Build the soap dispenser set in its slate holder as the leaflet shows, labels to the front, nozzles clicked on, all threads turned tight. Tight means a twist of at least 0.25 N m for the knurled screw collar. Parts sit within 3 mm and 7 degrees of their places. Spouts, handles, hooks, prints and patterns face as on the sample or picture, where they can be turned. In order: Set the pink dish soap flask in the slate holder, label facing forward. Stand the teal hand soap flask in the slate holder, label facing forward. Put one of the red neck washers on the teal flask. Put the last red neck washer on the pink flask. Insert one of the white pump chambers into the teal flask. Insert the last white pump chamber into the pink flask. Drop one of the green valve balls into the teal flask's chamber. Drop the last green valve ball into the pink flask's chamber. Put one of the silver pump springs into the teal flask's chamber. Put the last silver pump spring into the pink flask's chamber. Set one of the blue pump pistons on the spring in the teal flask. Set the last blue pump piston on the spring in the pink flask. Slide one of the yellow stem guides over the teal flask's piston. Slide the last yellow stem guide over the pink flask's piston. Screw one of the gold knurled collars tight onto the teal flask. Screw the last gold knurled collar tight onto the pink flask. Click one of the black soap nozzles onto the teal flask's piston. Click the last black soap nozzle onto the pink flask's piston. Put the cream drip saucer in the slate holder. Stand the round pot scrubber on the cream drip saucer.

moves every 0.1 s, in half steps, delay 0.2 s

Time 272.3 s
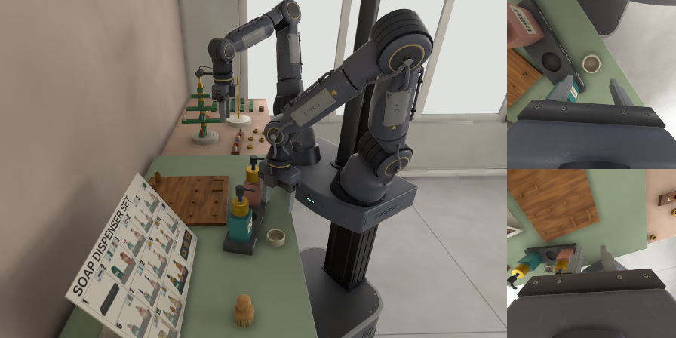C530 R475598512500600500524500597033e530519564 L517632429500600500574500432071e565520403

L503564500
L502536501
L503514500
hold
hold
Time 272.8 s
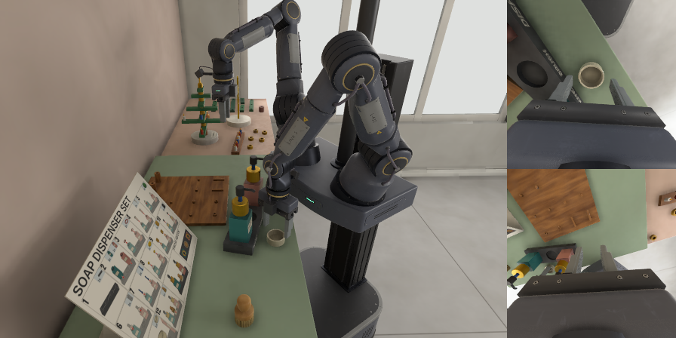C530 R475598512500600500524500597033e530519564 L517655429501600500574500432071e546529405

hold
hold
hold
R503500500 L502500501
hold
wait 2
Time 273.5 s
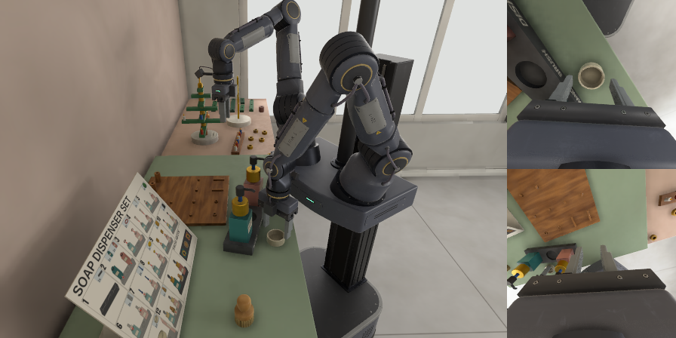C530 R475598511500600500524500597033e530519564 L517656429500600500574500432071e546529405

L502512501
L500524500
L500528500
L503522500
L503512500
hold
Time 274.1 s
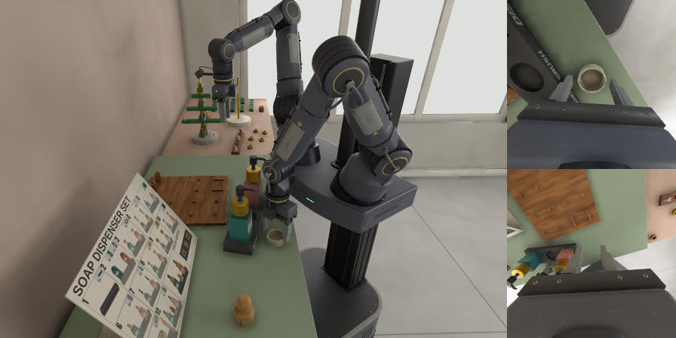C530 R475599511500600500524500597033e530519564 L517660429500600500574500432071e542531406

hold
L502500501500500500479
hold
hold
hold
hold
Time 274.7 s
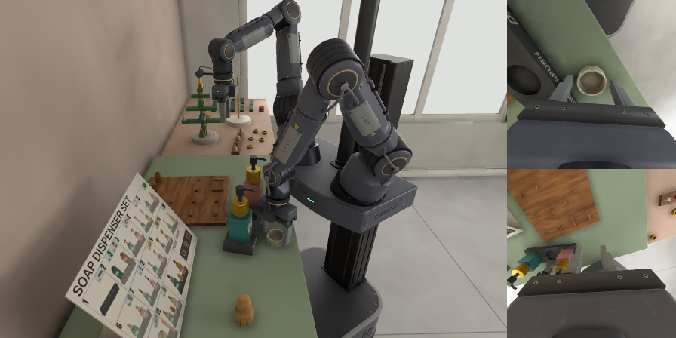C530 R475598512500600500524500597033e530519564 L517662429500600500574500432065e540532407

L503500500
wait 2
L503480500
L503456500
L502426501
L500404500
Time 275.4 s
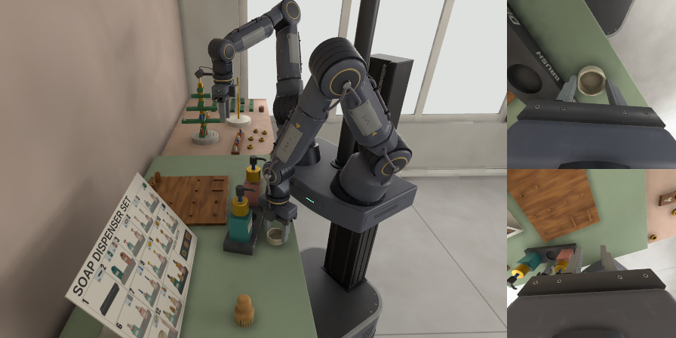C530 R475599512500600500524500597033e530519564 L517661429500600500574500432054e541531407

L494394505
L486392512
L470400528
L452416544
L436458560
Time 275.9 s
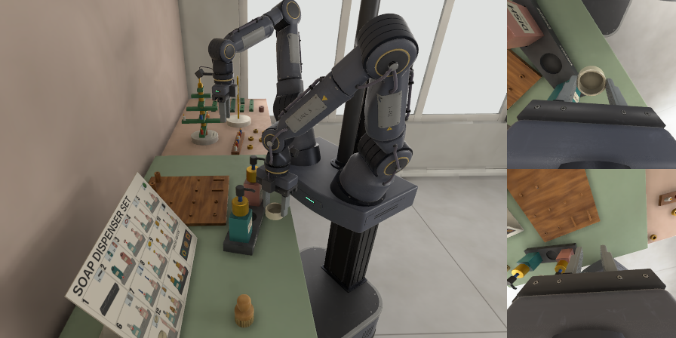C530 R475598511500600500524500597033e530519564 L515634431500600500574500433054e562521404

L424498569
L433546563
L449576547
L468594529
L484596513
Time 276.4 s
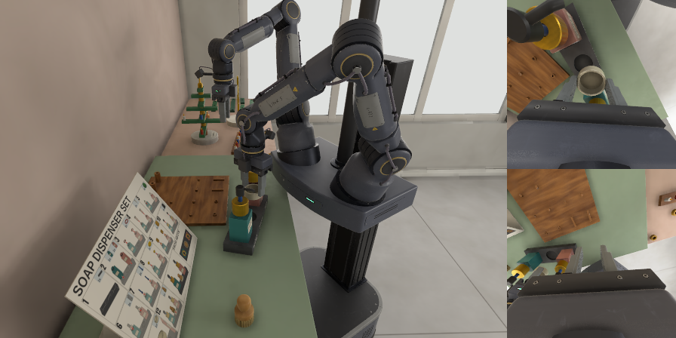C530 R475598512500600500524500597033e530519564 L500630445501600500574499432054e550524410

L497578505500502503500
L502554501
L503524500
hold
hold
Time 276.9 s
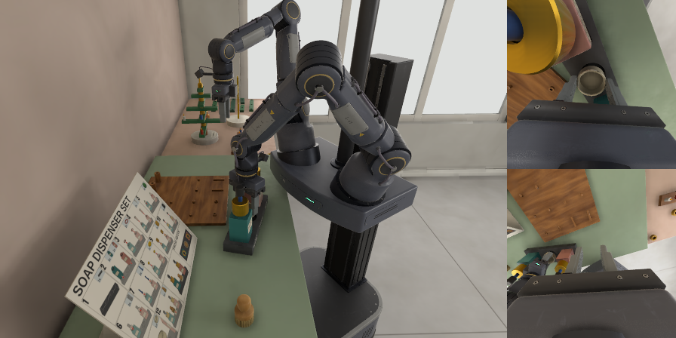C530 R475598512500600500524500597033e530519564 L495652449500600500573500432054e534534414

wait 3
L504502498
L504504498
L504508498
L503508500
L503508500
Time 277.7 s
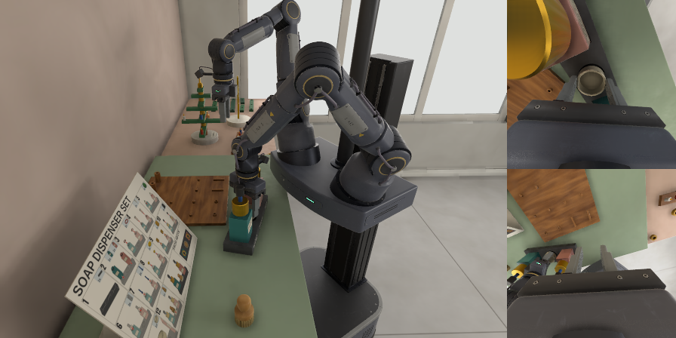C530 R475598512500600500524500597033e530519564 L495653449500600500573500432054e533535414

L503508500
L503508500
L502508501
L502508501
L503508500500500500510
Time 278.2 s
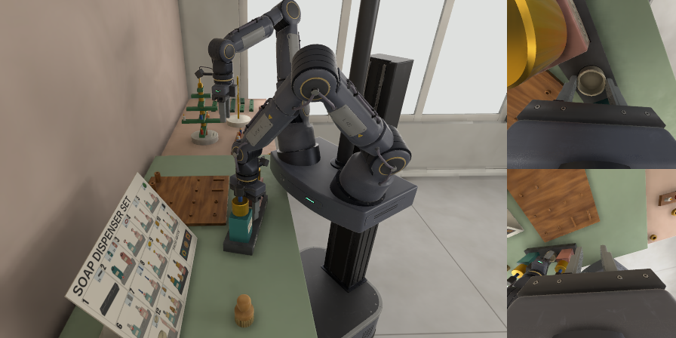C530 R475598512500600500524500597033e530519564 L495655449500600500573500432054e532536415

hold
L503502500
hold
hold
hold
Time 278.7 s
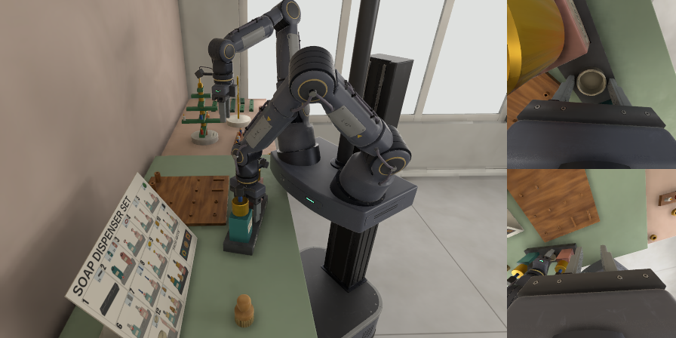C530 R475598512500600500524500597033e530519564 L495657449500600500573500432064e531537415

L501478498e512486504
L501456498e527474500
L502426501e546462491
L504406501e558458484
L503388500e566456483
L502388497500496500500
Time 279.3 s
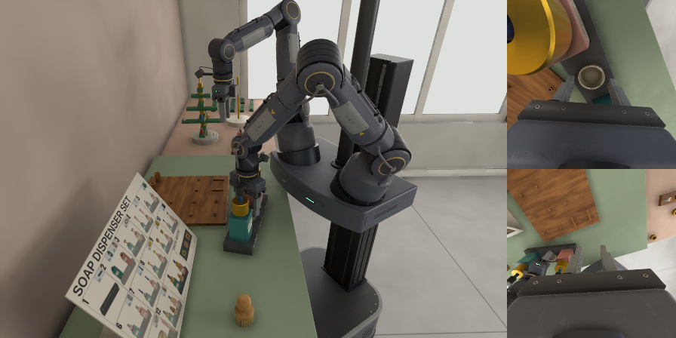C530 R475599512500600500524500597033e530519564 L495649449500600500573500432064e536532415

L501386488500488500500
L502388477500478500483
L502404452500472500500
L502422428500470500500
L502450404501468498500
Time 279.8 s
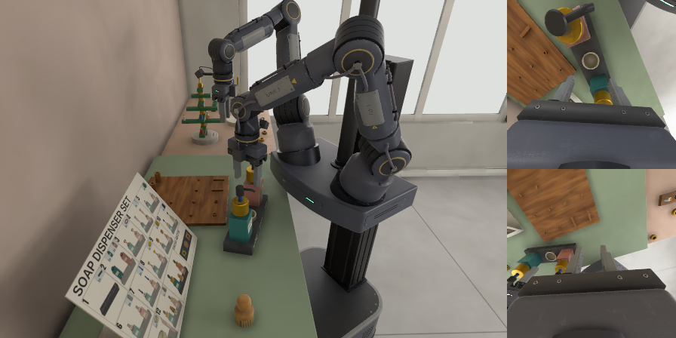C530 R475598512500600500524500597033e530519564 L495620446500600500578500438064e553522411

L502476394501468498500
L502498386498468499500
L502514386497468500500
L501528388500468500500
L501534391500468500500
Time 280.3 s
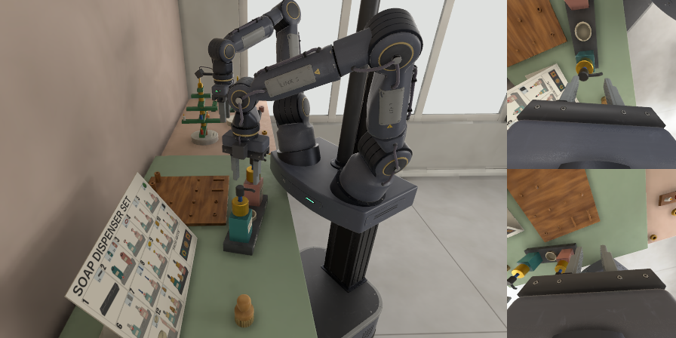C530 R475598511500600500524500597033e530519564 L495609423500600501593500462047e565519405

L502540394500468500500
L501544398497470500500
L501550398497468500500
L503554399499468502500
L502560404500468500500
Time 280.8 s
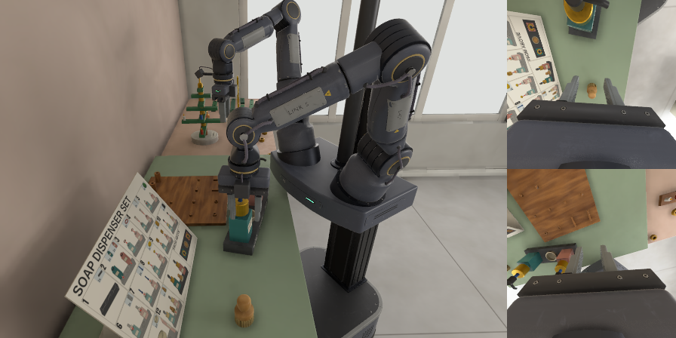C530 R475598511500600500524500597033e530519564 L494618394500600501600500490047e564524398

L502564411500470500500
L499568421499472502500
L501570432499474502500
L501560457500484500500
L502544480
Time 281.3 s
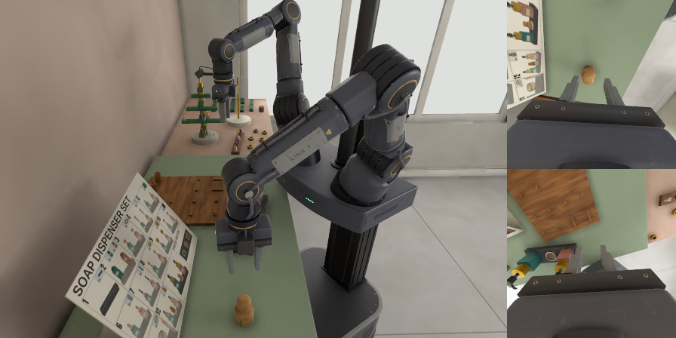C530 R475598511500600500524500597033e530519564 L494634370500600501598500518047e557533389

L502522494497498500500
hold
L500498503
hold
hold
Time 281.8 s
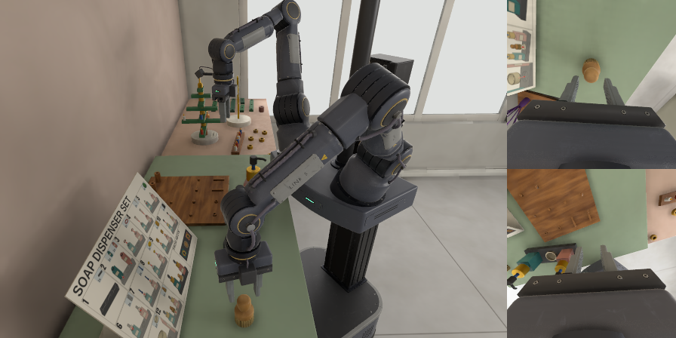C530 R475598511500600500524500597033e530519564 L494645363500600500597500526047e553539385

hold
L502510501
L500522503
L500534503
L502538501
L503532500
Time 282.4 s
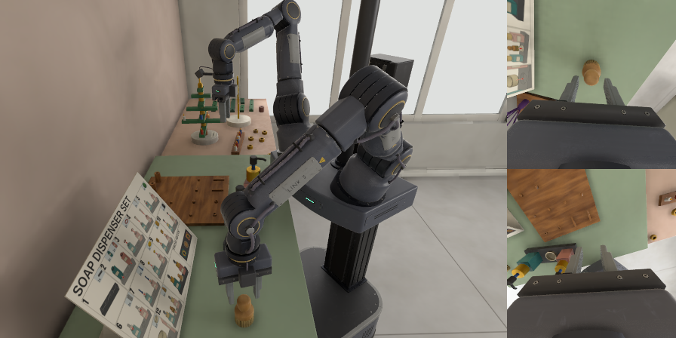C530 R475598511500600500524500597033e530519564 L494647364500600500597500526047e552540385

L503520500
L502510501
hold
hold
L502498501500500500479
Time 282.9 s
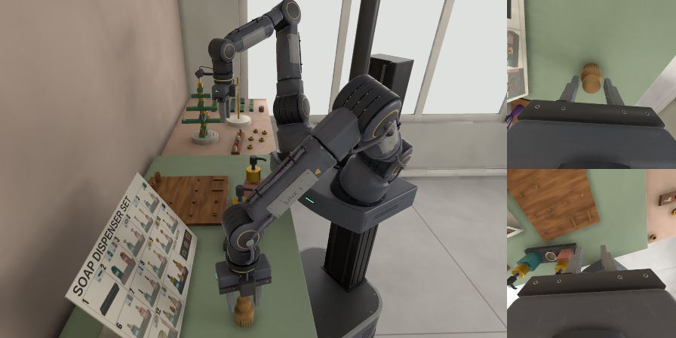C530 R475598511500600500524500597033e530519564 L494654364500600500597500526047e550543383

hold
L500500500
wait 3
L502500501502500501495
hold
L502500501500500500500
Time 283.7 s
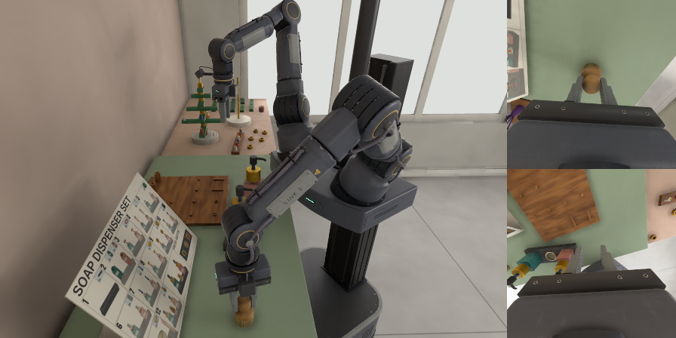C530 R475598511500600500524500597033e530519564 L494654364500600500597500526030e549544383

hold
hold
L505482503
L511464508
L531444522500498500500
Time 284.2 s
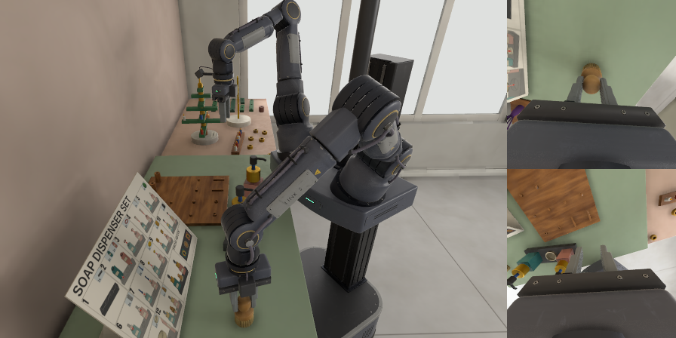C530 R475598511500600500524500597033e530519564 L494654364500600500597500526030e550544383

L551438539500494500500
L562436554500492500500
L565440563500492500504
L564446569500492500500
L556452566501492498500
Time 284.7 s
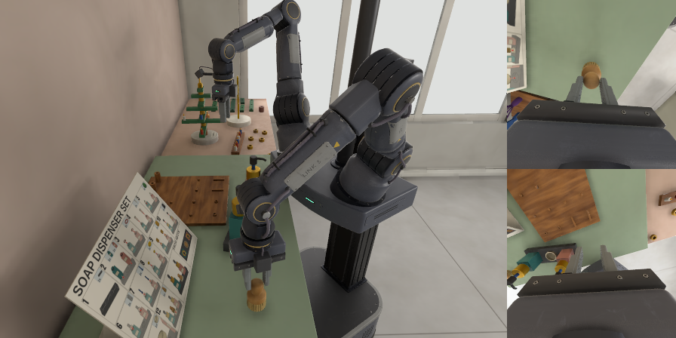C530 R475598511500600500524500597033e530519564 L501643369500600500596500528032e560532389

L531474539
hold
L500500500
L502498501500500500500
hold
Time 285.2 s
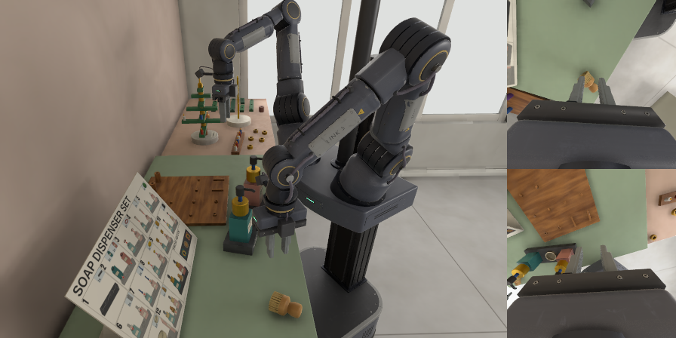C530 R475598512500600500524500597033e530519564 L514632383500600500594500534026e571522396

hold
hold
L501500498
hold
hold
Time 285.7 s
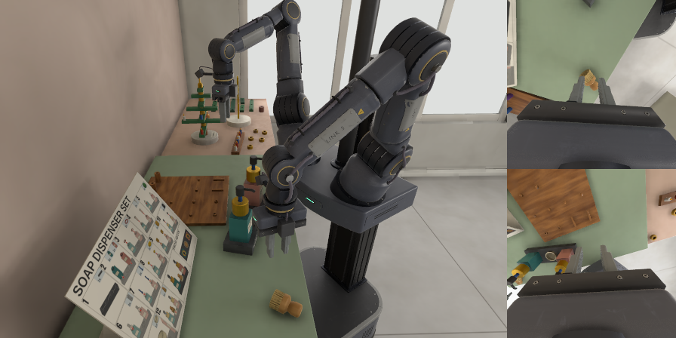C530 R475598511500600500524500597033e530519564 L514632383500600500594500534026e571522396

L505500489500490500500
L510508475500476500532
L514528463500452500500
L514548459500432500500
L514560459500420500500
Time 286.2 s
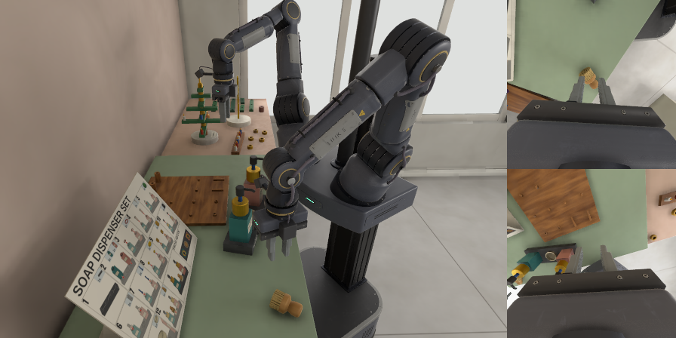C530 R475598511500600500524500597033e530519564 L514633380500600500591500541026e571523396

L513562465499422502500
L510554475499444502500
L508542486500470500500
L505524493500490500500
hold
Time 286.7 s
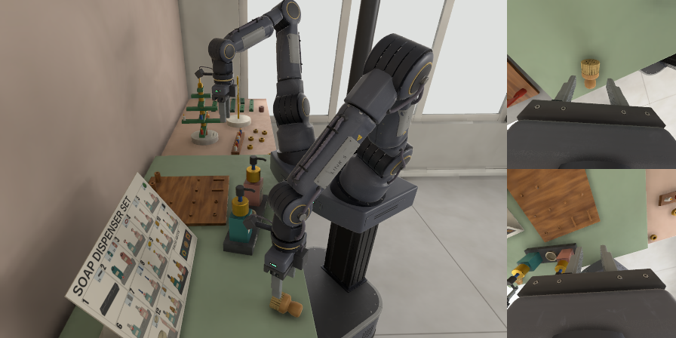C530 R475598511500600500524500597033e530519564 L517647371500600500552500586058e563528392

hold
L502498501500500500500
L500500503
L500510503500502500500
L500522503
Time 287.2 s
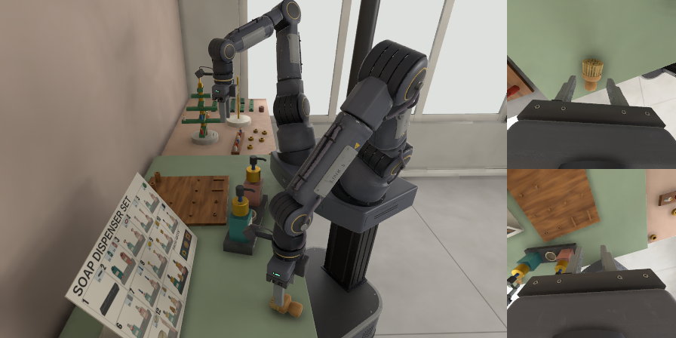C530 R475598511500600500524500597033e530519564 L517650370500600500548500588058e561530390

L500532503500502500500
L502534501
L502534501
L502534501
L502528501
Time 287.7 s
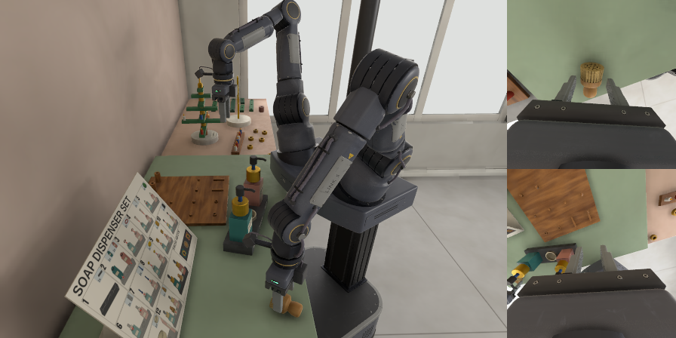C530 R475598511500600500524500597033e530519564 L517656370500600500549500587058e557533388

L500520500
hold
hold
L503498500
L503498500499500502478
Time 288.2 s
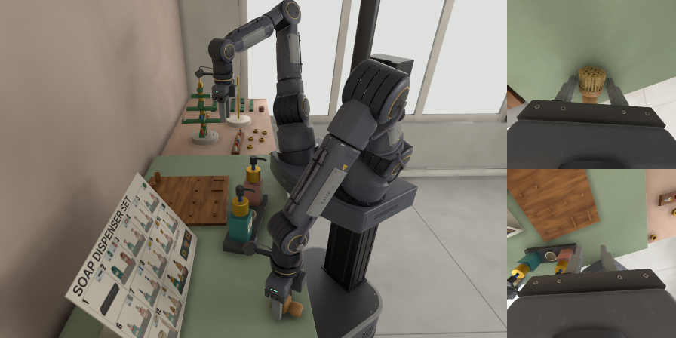C530 R475598511500600500524500597033e530519564 L517663371500600500549500587058e554537386

hold
hold
hold
hold
hold
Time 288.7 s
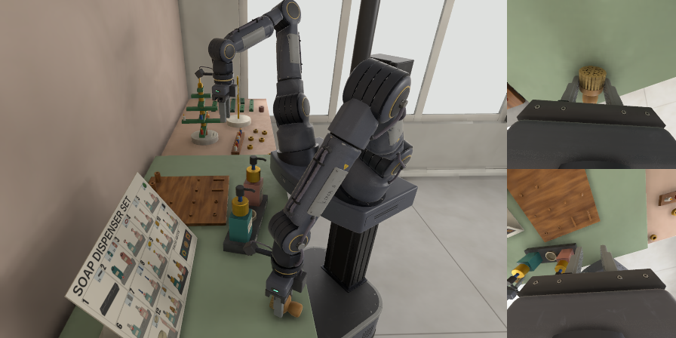C530 R475598511500600500524500597033e530519564 L517663370500600500549500587044e554537386

hold
L502500501500500500490
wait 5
L500484503
L499464504
L499442512500490497500
L498432520497476493500
L495430528496460488500
L494438533494448484500
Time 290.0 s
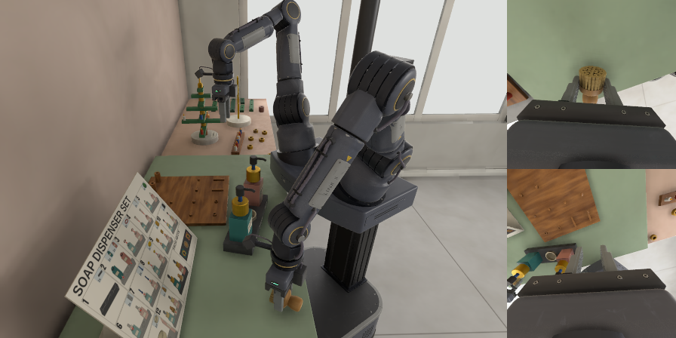C530 R475598511500600500524500597033e530519564 L517657371500600500547500588043e557533389

L494446533495440482500
L495448535498440482500
L495450538501440481500
L496452541503440482500
L493452544504440483500
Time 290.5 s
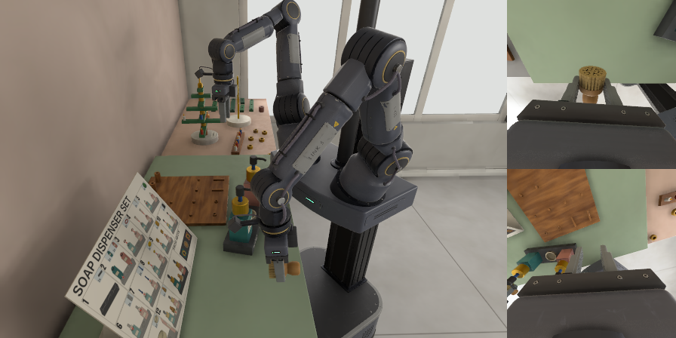C530 R475598511500600500524500597033e530519564 L515641379514599500503500600043e555525402

L492452543505442482500
L490454545507442483500
R503496500 L489454546509438484500
R502480497 L490454549512440486500
R503462490496496502500 L487454550514440488500
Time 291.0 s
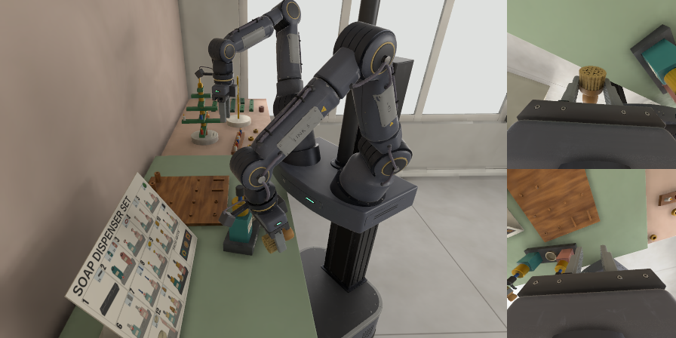C530 R475598511500600500524500597033e530519564 L513629390527595514451500587043e553524408

R503446468486484502500 L486456551515440489500
R502438445475474504512 L483456552515440489500
R503442426468466504500 L483458549516440492500e515488510
R504450415463462503500 L481458551516440494500
R507460407461462500500 L480458552518440495500
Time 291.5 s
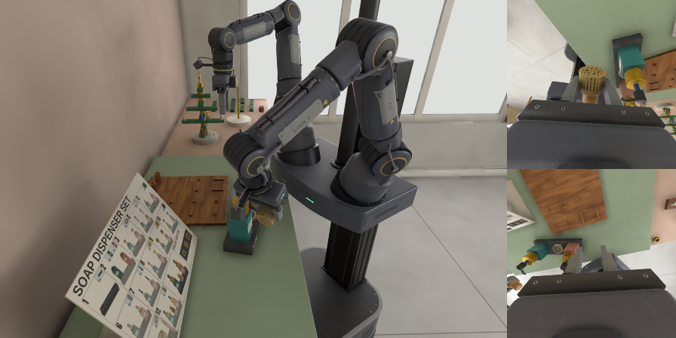C530 R475590507499600493517507598033e531520566 L510618402524590537416500554043e555522409

R509468404461462497500 L479458554520440497500
R511474405463462493500 L476460552519440501500
R514478404464462492500 L476462552518440503500
R516484404464462489500 L473466552518440503500
R520492406464464489500 L472470554517442504500
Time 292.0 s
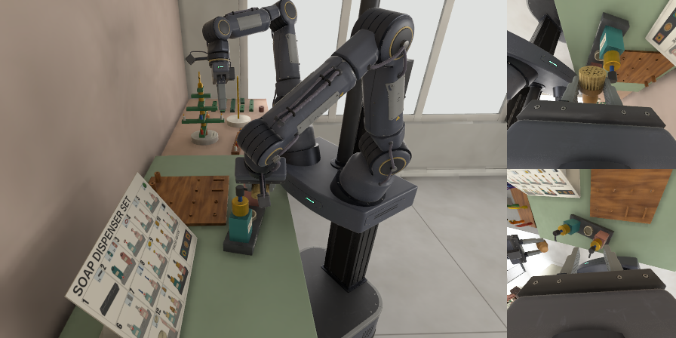C530 R476579482508591459482541589045e526518561 L503607417499581559400500498043e563517412

R524504407466464486500 L467476560515446506500
R529514410469468485500 L468482563513456506500
R529528428480480491500 L473498552507474505500
R528538444491490496500 L480508539503488502500
R525536461 L491510520
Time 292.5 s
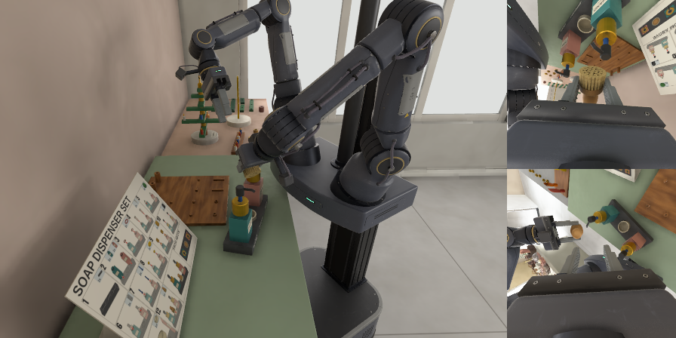C530 R481578457534574441464568564045e518512542 L495600431466571561413501451043e576513415

R520530472
R519524479
R514520483
R509512491
hold
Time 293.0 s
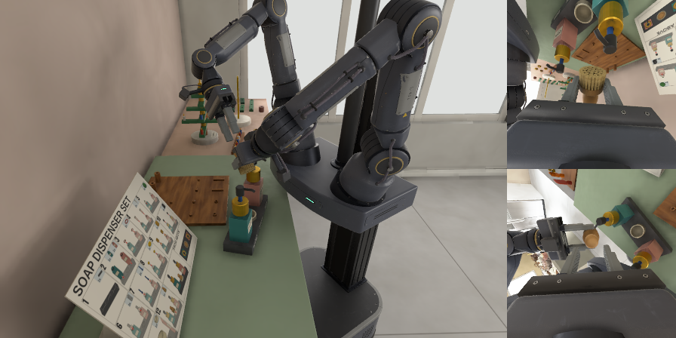C530 R486587446538570440462571559045e514512532 L492602437462570560416501446043e575513416

R502498501
hold
R503500500498500499500
R507510493495500497500
R513520482492502497500
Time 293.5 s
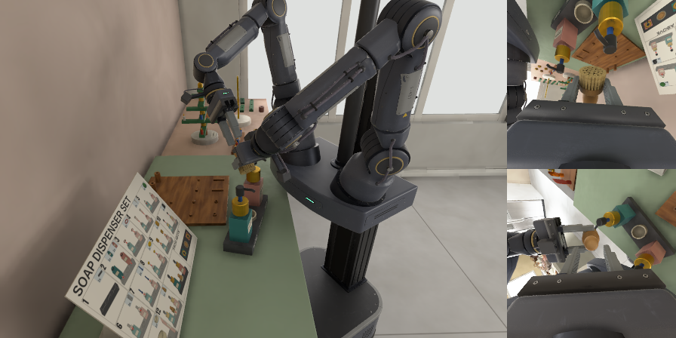C530 R487588445538570440462571559045e514512531 L492602437462570560415501447043e575513416

R517526475494502498500e495500472
R520526475
R517522480
R513518485
R506510492
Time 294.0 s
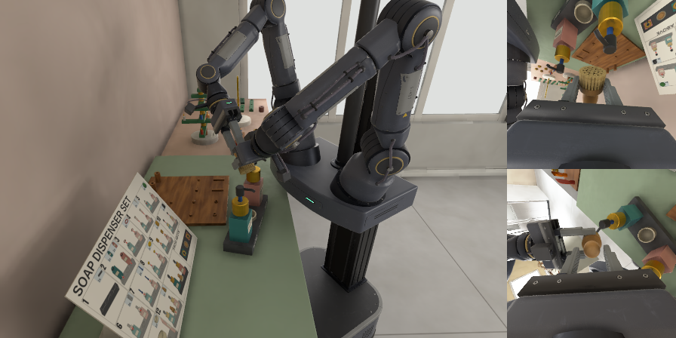C530 R491594440538567437464574557045e512512526 L492602436462570560415501447043e575513416

hold
R502498501
R503498502500500500478
hold
R502498501
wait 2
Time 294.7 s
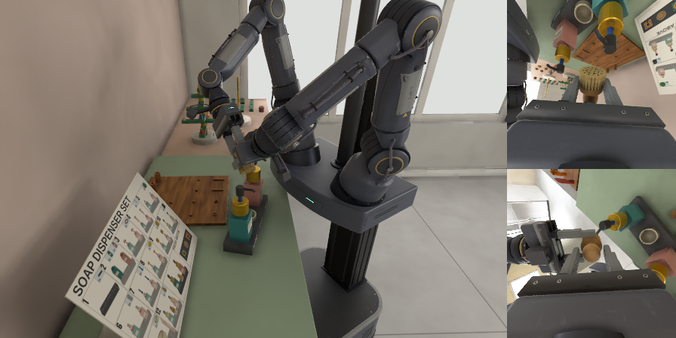C530 R492596438538567437464574557045e512512524 L492602436462570560415501447043e575513416

hold
hold
hold
R502498501500500500490 L502498501500500500512
hold
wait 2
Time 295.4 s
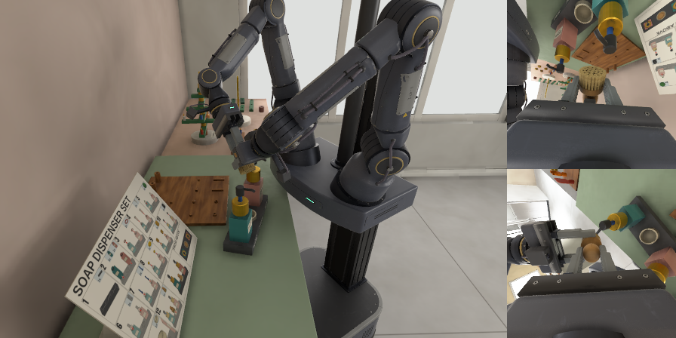C530 R491596438538567437464574557030e512512524 L492601436462570560415501447043e575513416

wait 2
L504494498
L509488491
L514478483
L519470477
L521464471
